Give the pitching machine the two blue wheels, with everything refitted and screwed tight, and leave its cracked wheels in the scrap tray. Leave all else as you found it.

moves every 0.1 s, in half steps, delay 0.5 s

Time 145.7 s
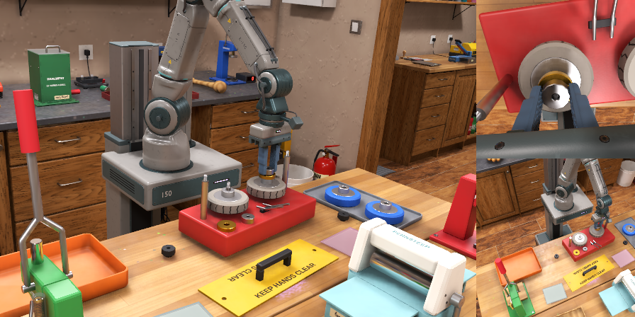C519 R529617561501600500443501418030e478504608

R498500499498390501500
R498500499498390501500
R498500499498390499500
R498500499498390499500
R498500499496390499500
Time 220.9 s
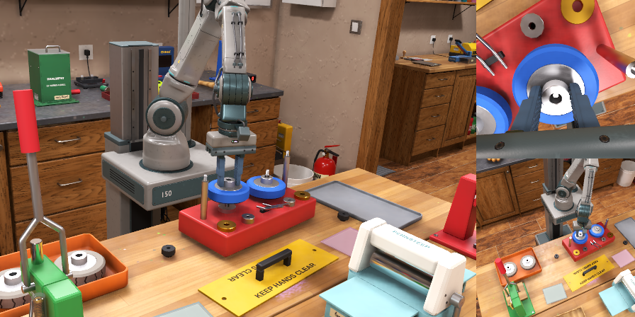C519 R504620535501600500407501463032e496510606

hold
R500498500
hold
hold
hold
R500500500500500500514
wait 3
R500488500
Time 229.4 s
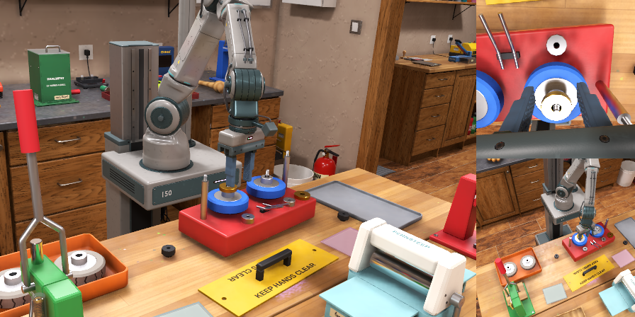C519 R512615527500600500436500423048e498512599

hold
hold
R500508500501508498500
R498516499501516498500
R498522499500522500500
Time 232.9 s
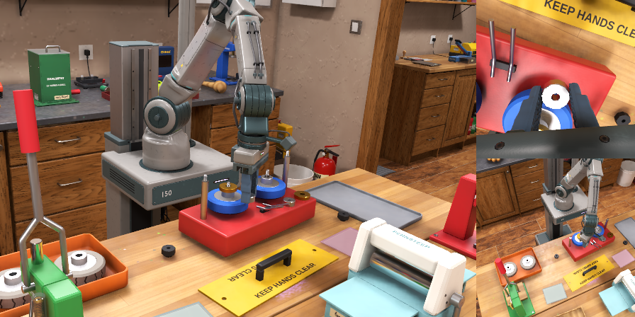C519 R516618522500600500469500405031e498514595

R482478520502466501500
R484480520500464500500
R482480520500464500500
R482480520500466500500
R482480520500466500500
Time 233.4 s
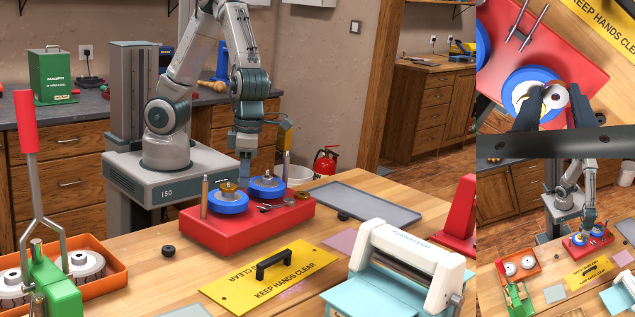C519 R512611526500600500502500400031e489508599

R482480522500466500500
R482482520500468500500
R488486515500476500500
R493490511500484500500
R496496505499490502500
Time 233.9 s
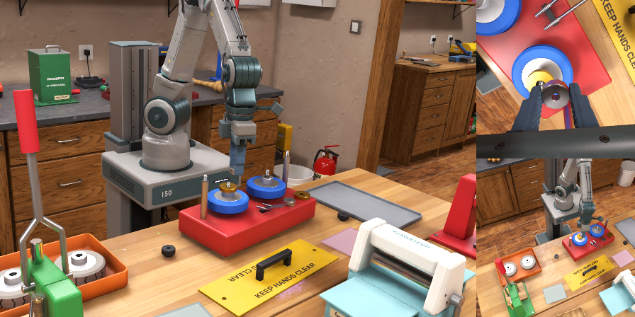C519 R507606532500600500535500406031e478504603

hold
R500500500
hold
R500504500
R500528500
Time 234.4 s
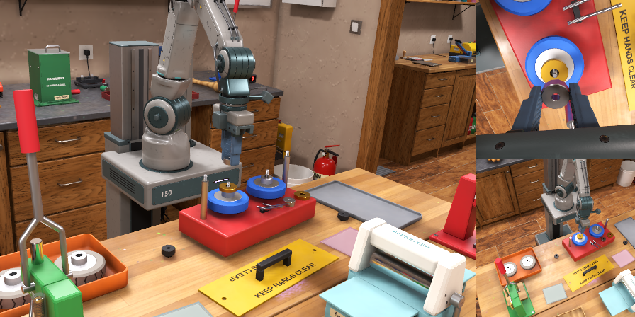C519 R504602535500600500553500415031e471503606

R500552500
R500554500501500498500e539510488
R500542500e534508491
R500530500e521506491
R500522500
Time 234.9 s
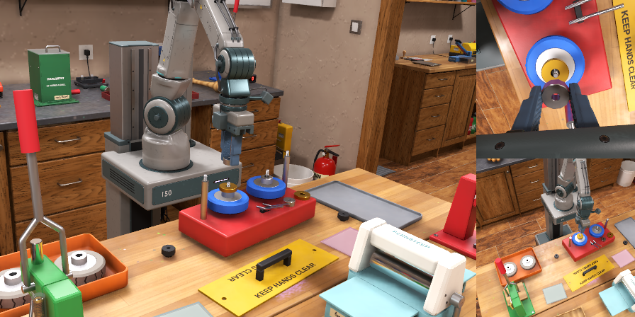C519 R504605536500600500553500415031e472503605

hold
R499502502
hold
hold
R499502502500544500500
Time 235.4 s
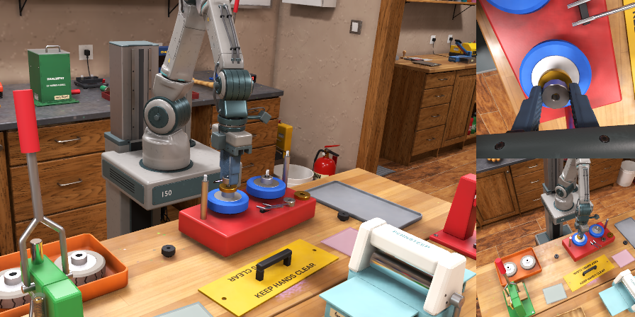C519 R504616535501600500553500415031e480505602

R499502502500586500500
R499502502502602501500
R499502502502602501500
R499502502500602500500e526506511
R499502502500604500500
R499502502502604499500
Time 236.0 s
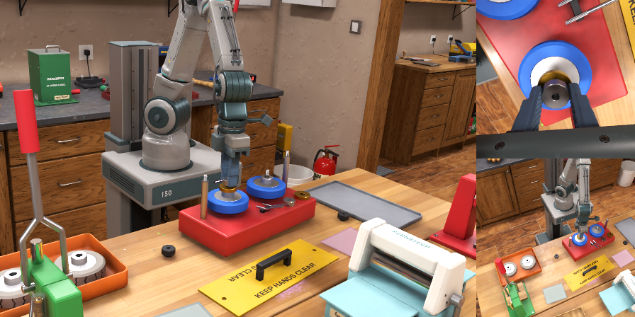C519 R504616535501600500525500403031e481505603

R499502502502604499500e532510511
R499502502500604500500
R499502502500602500500
R499502502502602501500e548518515
R499502502502604501500
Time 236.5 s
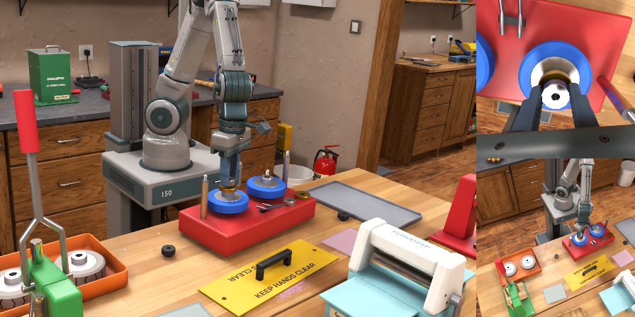C519 R504616535500600500435500424031e487507605

R499502502500604500500e557526518
R499502502500604500500
R499502502500604500500
R499502502500602500500e564540518
R499502502500602500500
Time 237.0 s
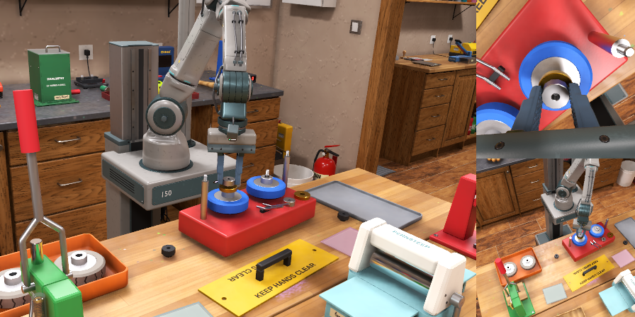C519 R504616535500600500400500510031e498511609

R499504502500604500500
R499504502500604500500
R499504502500604500500e560554508
R499504502500604500500
R499504502500600500500
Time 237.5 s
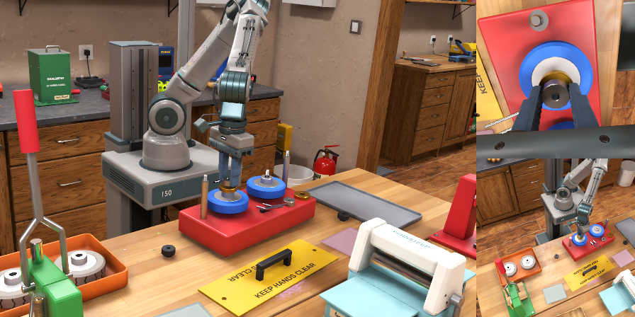C519 R504616535500600500451500587031e514520614

R499504502500580500500
R499504502502556501511
R499504502502530501500
hold
hold
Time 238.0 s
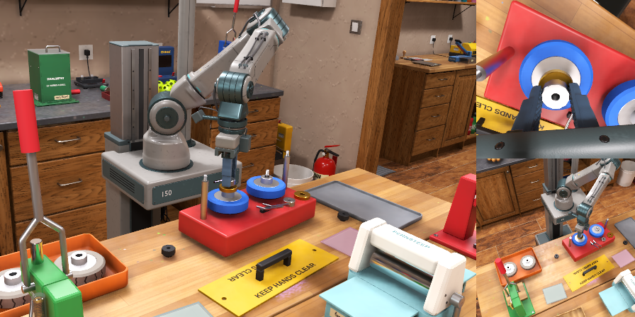C519 R504616535501600500543500590031e528533616

R500500500500492500500
R500500500500454500500e485482502
R500498500500412500500
R500498500500392500500
R500498500500390500500
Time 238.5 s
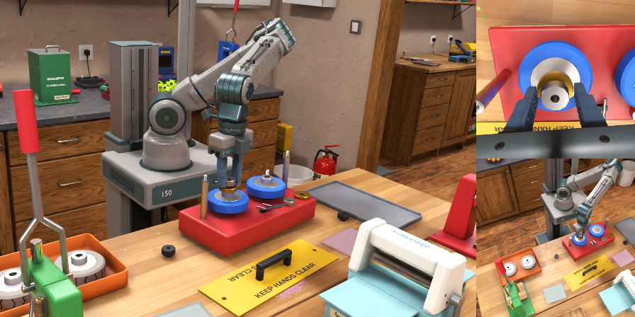C519 R504616535500600500565499576042e531537616

R500500500500390500500e444450493
R500498500500390500500
R501498498500390500500
R501498498500390500500e438456485
R498500499500390500500
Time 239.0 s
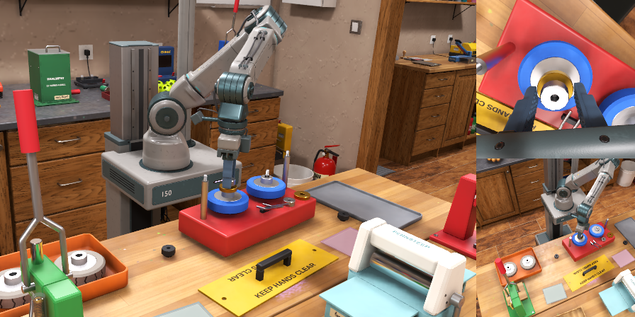C519 R504616536500600500495500600042e521526615

R500500500500390500500
R500498500500390500500e443472482
R500498500500390500500
R500500500500390500500
R500500500500390500500e459484483
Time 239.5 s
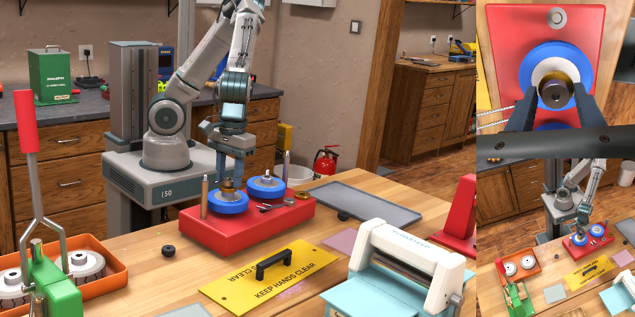C519 R504616535500600500411500546042e504514611

R500498500500390500500
R500500500500390500500
R498500499500390500500
R500500500499390502500e479496492
R500498500499390502500
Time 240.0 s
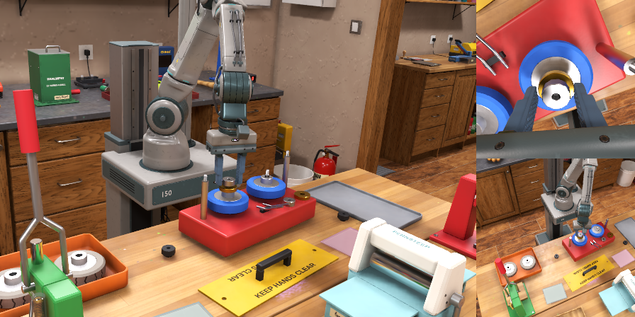C519 R504616535500600500416500446042e490508606

R500498500500390500500
R498500499500390500500
R500500500500390500500
R502500501500390500500e491498495
R500500500500390500500
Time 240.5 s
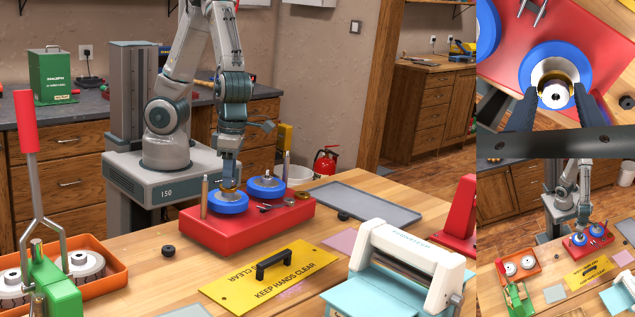C519 R504616536500600500504500400042e482506603

R500500500500390500500
R498500499498394499500
R500500500498416499500
R500500500500444500500
R501500498500470500500
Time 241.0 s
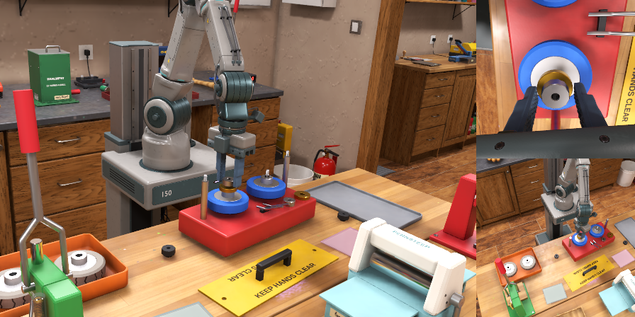C519 R504616536500600501588500453042e478505601

R500500500
hold
R500500500500502500460
hold
hold
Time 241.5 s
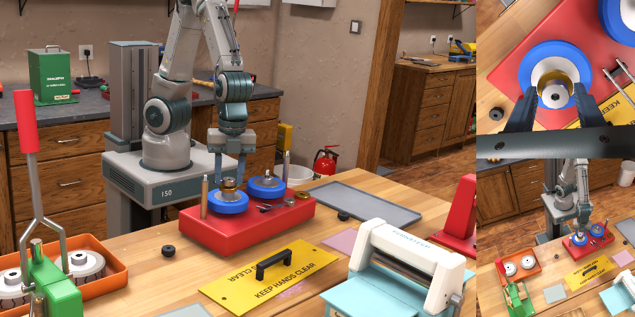C519 R504616535500600500598500518042e476505599

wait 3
R500500500500546500500
R500500500500592500500e515502506
R500500500501610498500
R500500500501610498500
R500500500501610498500
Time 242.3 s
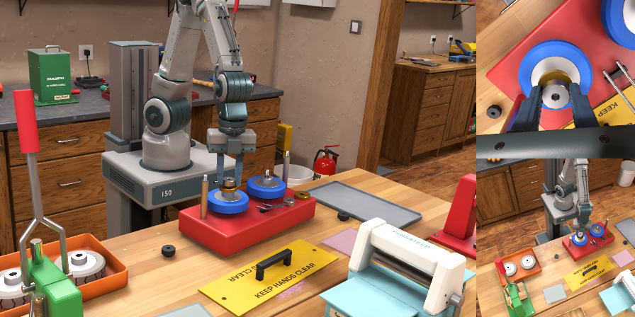C519 R504616536500600500598500518031e476504600

R500500500501610498500
R500500500501612498500e519504507
R500500500501612498500
R500500500500610500500
R500500500500610500500
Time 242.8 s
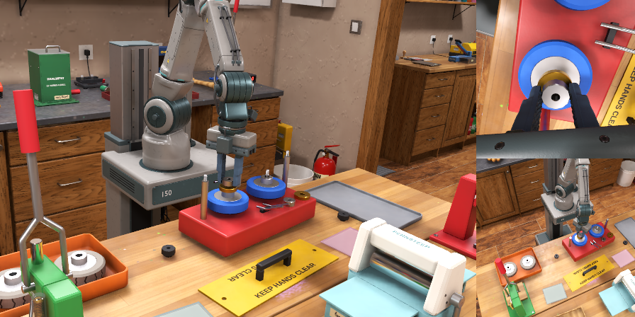C519 R504616536500600500578500438031e479505601

R500500500500610500500e526506511
R500500500501610498500
R500502500501612498500
R499502502500612500500e539512517
R499502502500610500500
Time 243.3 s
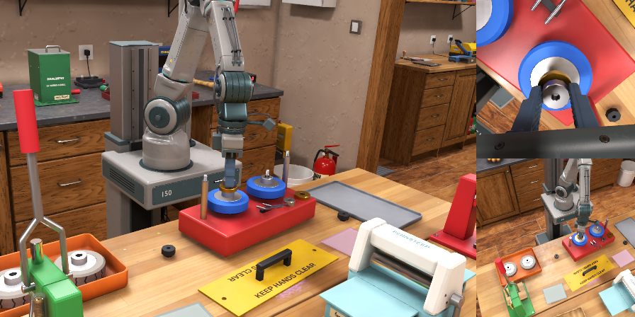C519 R504616535500600500485500401031e484506603

R499502502501610498500e549520518
R499502502501610498500
R499502502500610500500
R499502502502610501500
R499502502501610498500e566540516
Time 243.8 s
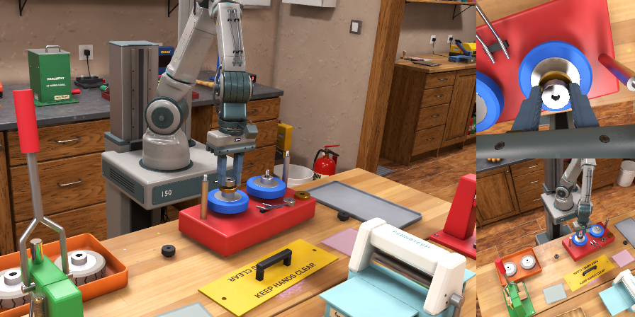C519 R504616535500600500407500463031e493508607

R499502502500610500500
R499504502500612500500
R499504502500612500500
R499504502500610500500
R499504502500610500500e561560506
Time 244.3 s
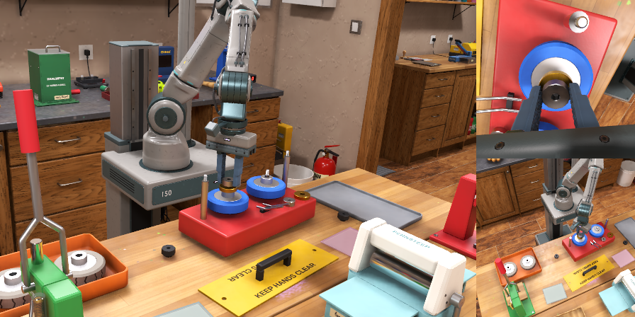C519 R504616535500600500421500562031e508516613

R499504502502606501500
R499504502502584501500
R499504502500556500510
R499504502500528500500
hold
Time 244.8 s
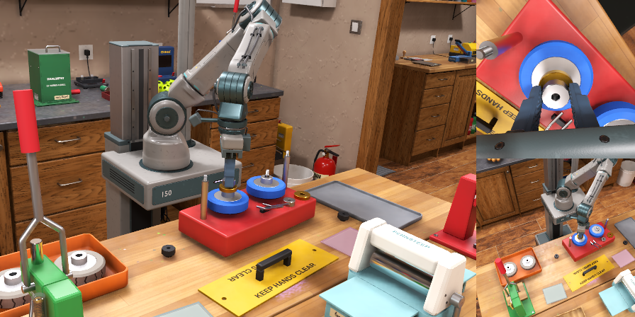C519 R504616535501600500514500599031e525530616

R498500499502502501500
R498500499502492501500
R500500500500454500500
R500500500500412500500e465458501
R500500500500392500500
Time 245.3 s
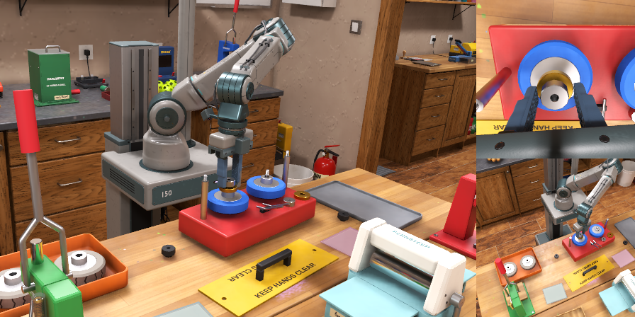C519 R504617536501600500565500576041e531537616

R501500498500390500500
R500498500500390500500
R500498500500390500500e441450490
R500498500500390500500
R500498500500390500500e438458485
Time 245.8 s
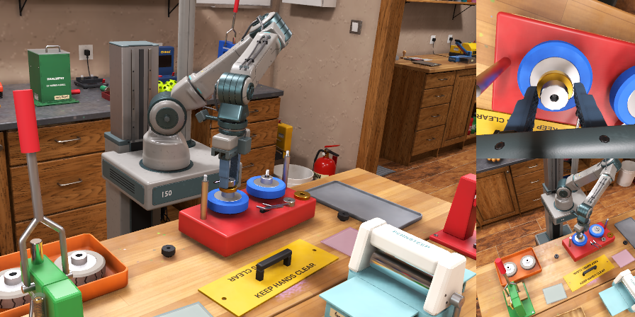C519 R504617536500600500526500597041e524529616

R498498499500390500500
R500500500500390500500
R501500498500390500500e445474481
R500498500500390500500
R500498500500390500500
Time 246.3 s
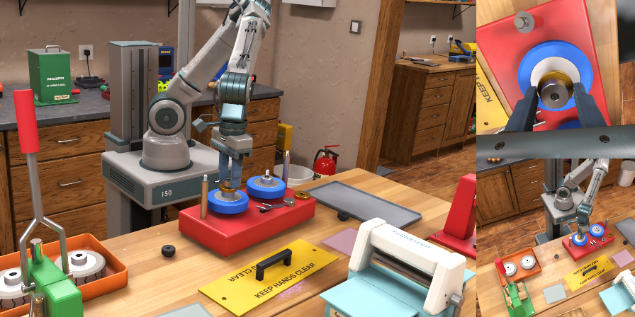C519 R504617535500600500430500571041e507516612

R498500499500390500500e459484483
R500500500500390500500
R502500501500390500500
R500498500500390500500
R498500499499390502500e479496492
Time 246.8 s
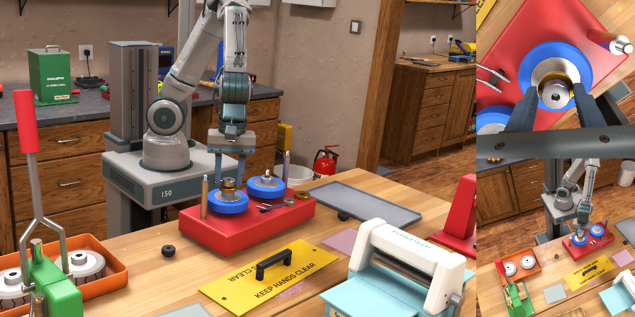C519 R504617536500600500403500475041e491508607

R500500500498390501500
R500500500500390500500
R498498499500390500500
R501500498500390500500
R502500501500388500500
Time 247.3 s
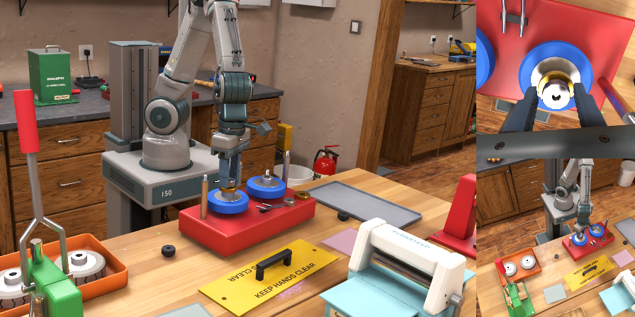C519 R504616535500600501473501404041e483506603

R500500500500388500500e492498498
R498500499500390500500
R500500500500394500500
R500500500498416499500
R500500500498444499500
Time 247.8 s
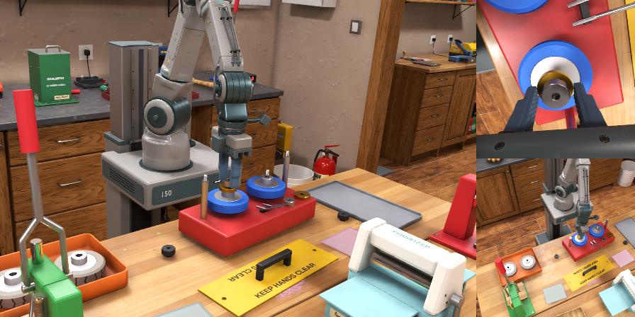C519 R504617535500600500570500428041e478505600

R500500500500472500500
hold
R500500500
R499500502500500500460
hold
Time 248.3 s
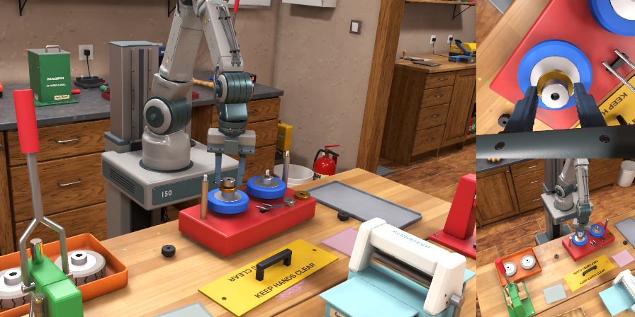C519 R504617535501600500599499511041e476505600

hold
hold
hold
hold
R500500500500546500500
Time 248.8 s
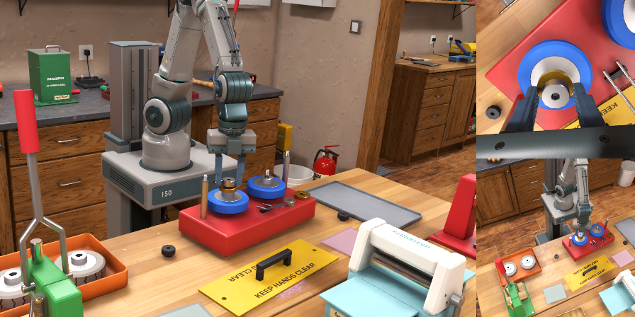C519 R504617535500600500598500519031e476505599

R500500500500594500500
R500500500500610500500e515502506
R500500500500610500500
R500500500500610500500
R500500500501610498500
R500500500501612498500e518502509
R500500500501612498500
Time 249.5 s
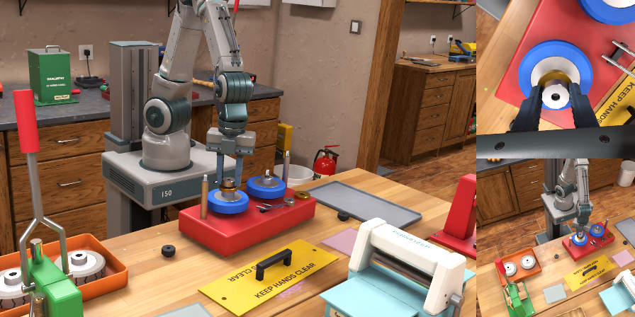C519 R504617535500600500594500465031e478505600

R500500500500610500500
R500500500500610500500
R500500500501612498500e524506511
R500500500501610498500
R500500500500610500500
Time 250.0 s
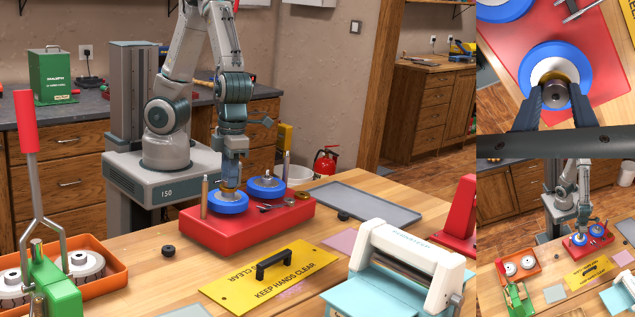C519 R504617535500600500516500401031e482505602

R500500500500610500500e536512514
R500500500500610500500
R500502500500610500500e547518517
R500502500501612498500
R499502502501612498500e557526520
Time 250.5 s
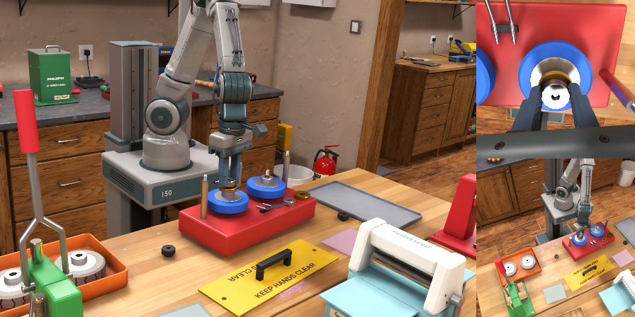C519 R504617535500600500423500436031e488507605

R499502502500610500500
R499502502500610500500
R499502502500610500500
R499502502500610500500e569548515
R499504502500610500500
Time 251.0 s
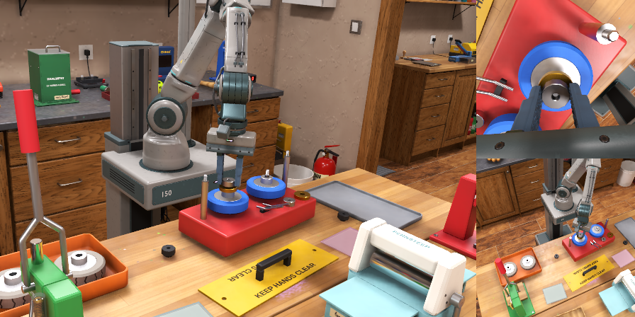C519 R504617535500600500406500535031e501512610

R499504502500610500500
R499504502500610500500
R499504502500606500500e555558505
R499504502500584500500
R499504502500556500510
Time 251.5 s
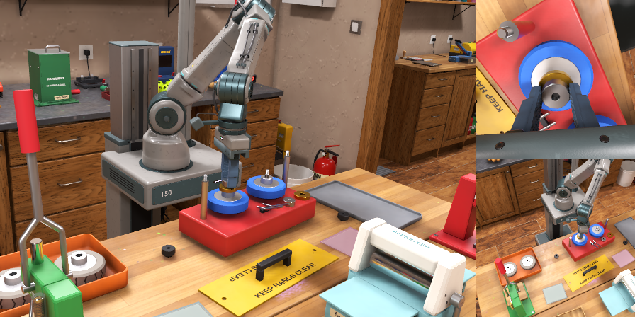C519 R504616535500600500483500598031e518524615

R499504502500528500500
R499504502502510501500
hold
R498500499500492500500
R498500499500452500500
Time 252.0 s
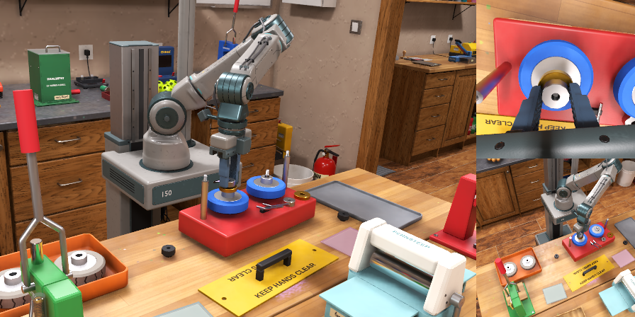C519 R504616535501600500562500579033e530536616

R500500500500412500500
R498498499500394500500e452450499
R500498500498390499500
R502498501500388500500
R500498500500388500500
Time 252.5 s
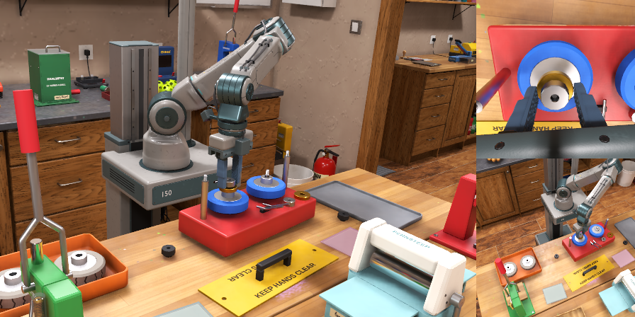C519 R504617536500600501553499585041e529534616

R499500498500390500500e440456485
R500500500500390500500
R500498500500390500500
R498498499500390500500e443468482
R501498498500390500500
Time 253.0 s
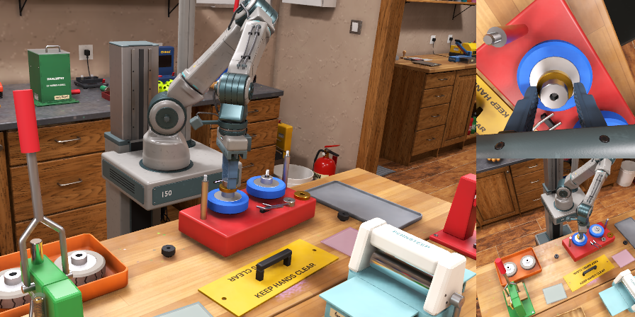C519 R504617536500600500454500589041e513520614

R502500499500390500500
R500500500498390499500
R498500499498390499500e460486487
R500498500500390500500
R502498501499390502500
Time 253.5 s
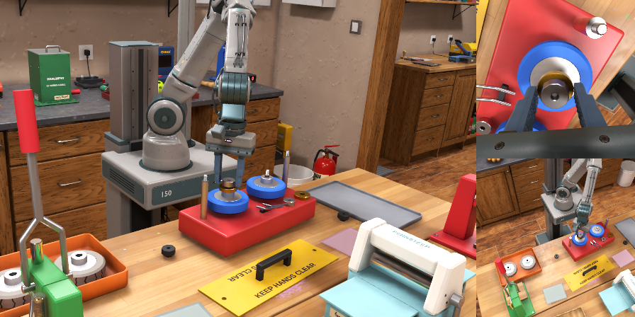C519 R504617535500600501400500505041e497510608

R498500499499390502500
R498500499500390500500
R500500500500390500500e484496491
R500500500500390500500
R502500501500390500500
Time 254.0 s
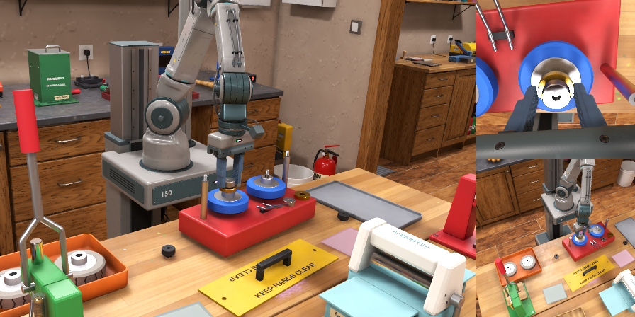C519 R504617535500600500445500416041e486506604

R500500500500390500500
R500500500498390499500
R500498500498390501500
R500498500499390502500
R500500500500394500500
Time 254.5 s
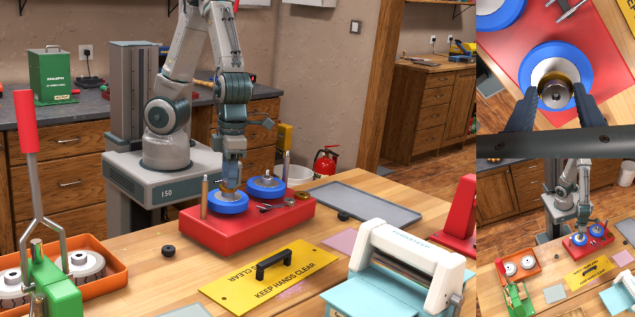C519 R504617535500600501545500410041e480505601

R500500500500416500500e498500499
R498500499500444500500
R500500500500472500500
R500500500
hold
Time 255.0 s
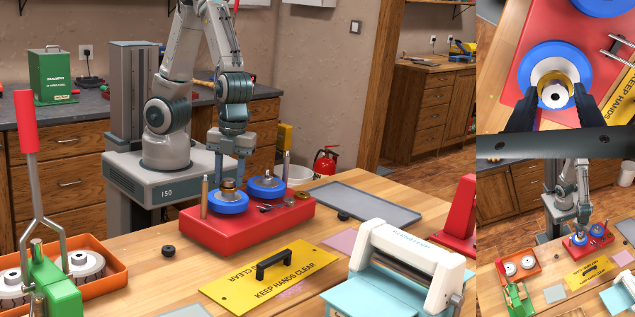C519 R504617535500600500600500492041e476505599

R500500500500500500460
hold
hold
hold
hold
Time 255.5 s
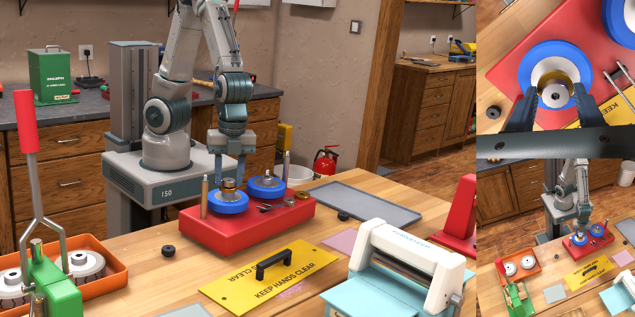C519 R504617535500600500598500518041e476505600

hold
R500500500500546500500
R500500500500592500500
R500500500500610500500
R500500500501610498500
R500500500501610498500
R500500500501612498500e518504509
R500500500501612498500
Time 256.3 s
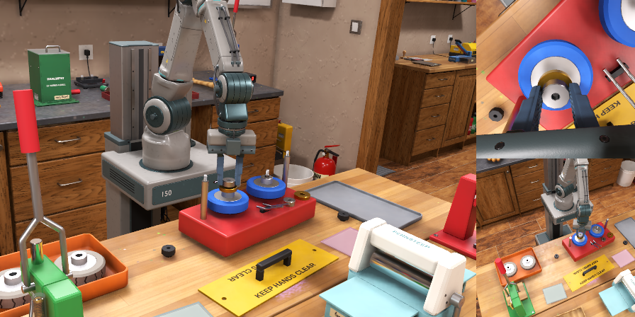C519 R504617535500600500600500495031e477505600

R500502500500610500500
R500502500500610500500
R500502500500610500500
R500502500500610500500e526506511
R500502500500612500500
